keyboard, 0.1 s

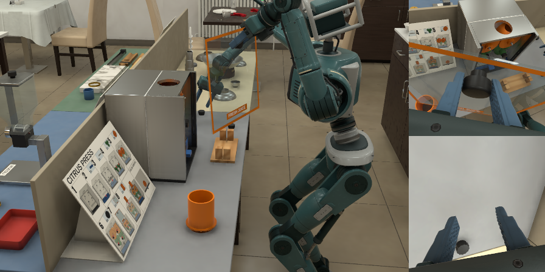R -17 810 2148, -41 91 5, -90 -39 -21, 51. L 98 361 1466, -60 67 44, 59 1 81, 35. Base. Camera 1685, 0 41 91, 100 1 0

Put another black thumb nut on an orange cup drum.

R> a3 f7 w21 i1 q2 l5 L> x35
